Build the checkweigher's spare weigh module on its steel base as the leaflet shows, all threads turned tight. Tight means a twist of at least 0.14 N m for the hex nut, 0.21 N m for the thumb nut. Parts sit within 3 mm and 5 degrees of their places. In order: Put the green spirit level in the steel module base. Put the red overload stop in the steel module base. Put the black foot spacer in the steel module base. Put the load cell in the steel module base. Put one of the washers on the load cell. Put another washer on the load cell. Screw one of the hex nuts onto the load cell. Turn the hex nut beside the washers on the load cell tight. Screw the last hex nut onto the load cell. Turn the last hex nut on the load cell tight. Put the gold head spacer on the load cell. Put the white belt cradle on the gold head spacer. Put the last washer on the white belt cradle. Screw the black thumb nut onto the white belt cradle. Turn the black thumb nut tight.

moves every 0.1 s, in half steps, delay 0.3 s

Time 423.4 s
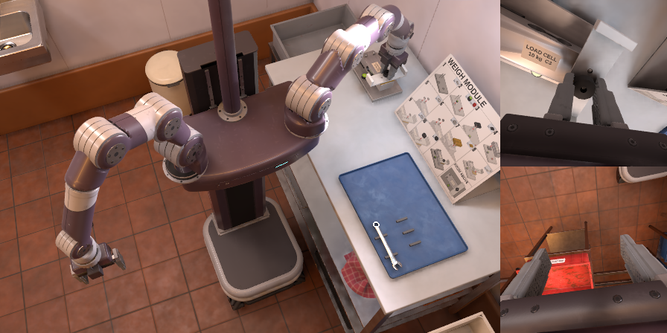C561 R389820347500600501593499537094e415708380 L618853548500600500559500419027e582752508

L497498499499604498500
L497498499499604498500
L497498499497604499500
L498498501497606499500
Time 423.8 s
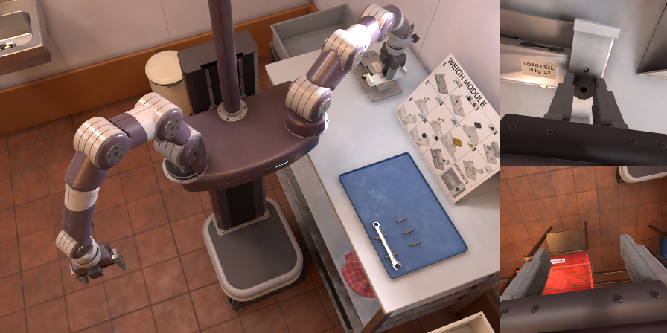C561 R389820347500600501593499537094e415708380 L618853548500600500513500401028e582752507

L498498501497606499500
L498498501497606499500
L498498501498606501500
L498498501498606501500
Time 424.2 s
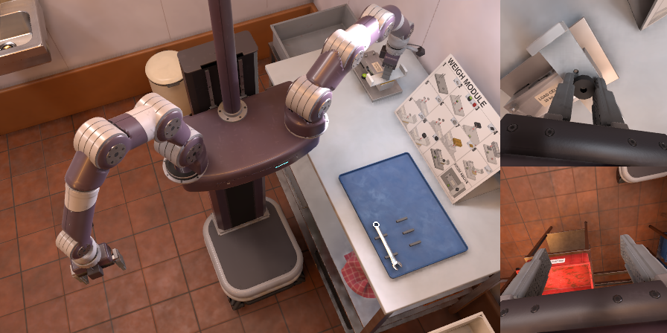C561 R389820347500600501593499537094e415708380 L618853548500600501441500419027e582752508

L498498501498606501500
L500498500500604500500
L500498500500604500500
L500498500500606500500
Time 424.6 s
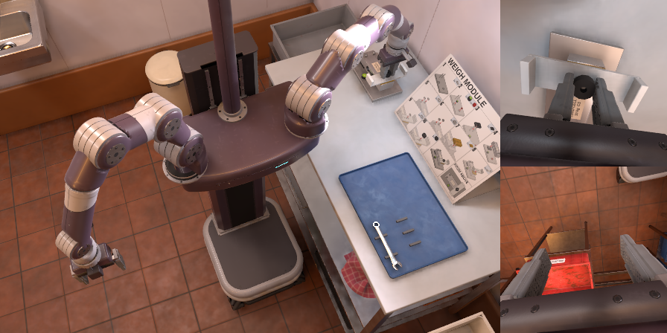C561 R389820347500600501593499537094e415708380 L618853548500600500401500483027e582752508

L500498500499606498500
L500498500499606498500
L500498500499606498500
L500498500499606498500
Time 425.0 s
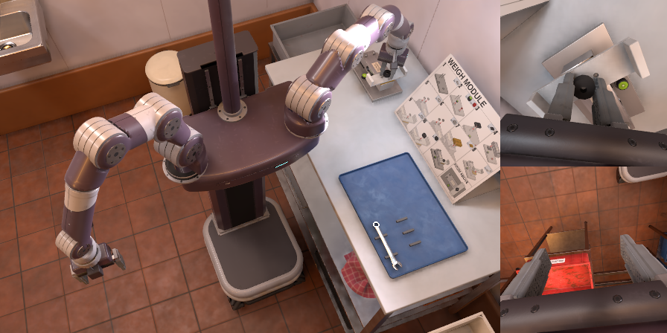C561 R388820347500600501593499537094e415708380 L618853548500600500417500556027e582752508

L500498500499606498500
L500498500499606498500
L500498500499606498500
L500498500499604498500
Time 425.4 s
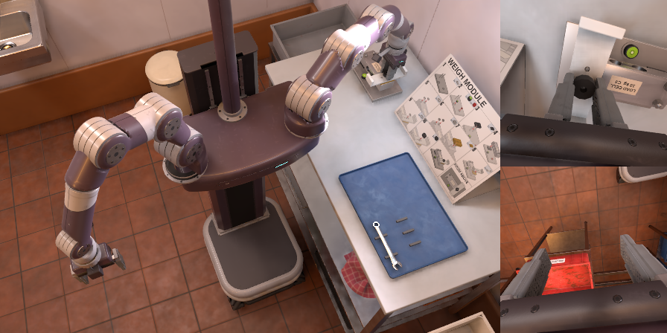C561 R389820347500600501593499537094e415708380 L618853548500600500480500598027e582752508

L500498500499604498500
L500498500499606498500
L500498500497606499500
L500498500497606499500
